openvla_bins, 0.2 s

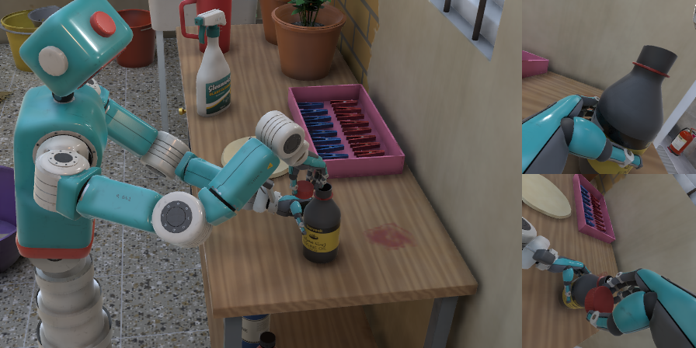R 74 21 1211, -2 83 56, 69 -39 61, 29, tips 10 11 82, 14 49 83, 3 50 83, -9 45 80, -18 46 72. L 111 95 1301, 56 65 -52, -82 34 -46, 63, tips 10 6 82, 14 -67 83, 3 -66 84, -8 -65 81, -18 -62 71. Camera 1673, 3 -83 -56

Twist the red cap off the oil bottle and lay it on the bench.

106 154 130 128 128 128 57 128 131 126 128 126 127 128 128 128 128 128 128 128 128 128 128 128 128 128 128 128 193 127 128 127 128 128 128 128 128 128 128 128 128 128 128 128
